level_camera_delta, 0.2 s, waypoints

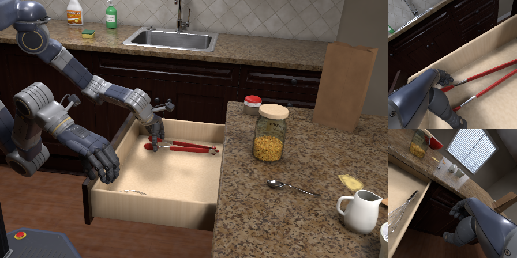R -192 528 811, 25 97 -9, 91 -26 -32, 46, tips 15 17 125, 21 77 126, 4 78 125, -12 77 121, -28 80 109. L -93 701 1322, 18 98 -4, -13 -2 -99, 95, tips 15 17 120, 21 -93 125, 4 -94 125, -13 -97 122, -28 -104 103. Camera 723, 3 44 90, 100 -6 0

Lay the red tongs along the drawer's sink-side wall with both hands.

R500500500500500500501t500501500i500500500m500499500r500500501l500500500 L500500500500500500484t500483504i500499500m500501500r500504500l500499500
